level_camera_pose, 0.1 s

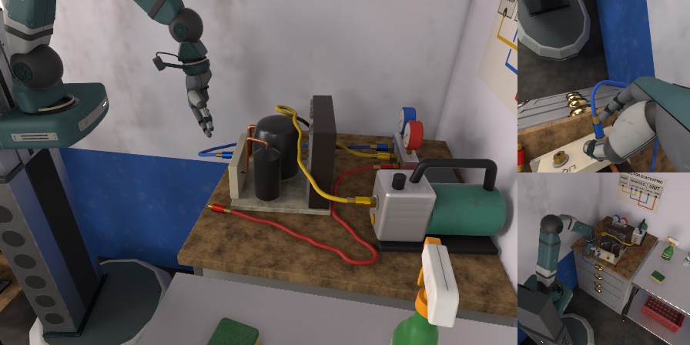R -131 377 805, 35 74 -57, -22 66 72, 21, tips 15 22 125, 15 72 125, 6 43 75. Base. Camera 735, -1 53 85, 100 2 0
R467594451535574443478566572021t500500500i500500500m500500500 B500500500

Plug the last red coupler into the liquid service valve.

R467595448529574439492565575021
